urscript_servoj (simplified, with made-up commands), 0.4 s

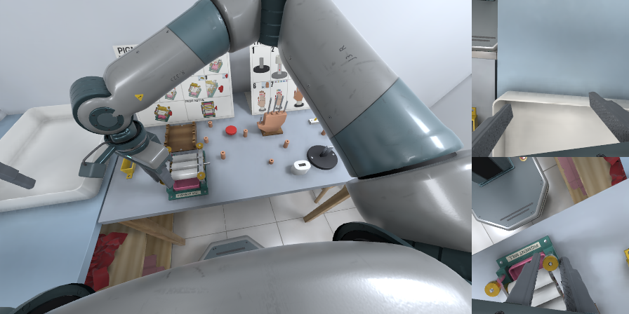R joints 109 -7 -100 110 -76 73 -31, 371 157 82, 0 0 -100, 58 81 0, 33. L joints 109 93 -90 124 -79 106 -136, 373 526 147, 0 -1 -100, -20 98 -1, 128. Torso joints 605. Camera 125 -10 499, 56 -11 -82, -19 -98 0
right: servoj([1.9109, -0.1244, -1.7372, 1.9285, -1.3192, 1.2665, -0.5350])
right: rq_move(188)
left: servoj([1.9071, 1.6193, -1.5623, 2.1574, -1.3862, 1.8580, -2.3700])
left: rq_move(1)
set_torso([0.605])

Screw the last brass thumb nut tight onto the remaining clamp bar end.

right: servoj([1.8202, -0.1144, -1.6654, 1.9298, -1.3818, 1.3724, -1.6333])
left: servoj([1.9060, 1.6200, -1.5634, 2.1581, -1.3875, 1.8565, -2.3704])
